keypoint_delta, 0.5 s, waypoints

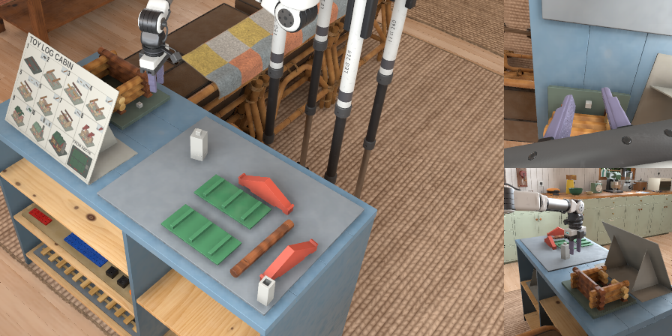R -240 1214 1603, 1 100 0, -33 0 -94, 40. Base. Camera 1360, 3 70 71, 100 -5 0

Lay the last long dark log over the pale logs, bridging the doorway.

R618497332478500502524499496 B500500500
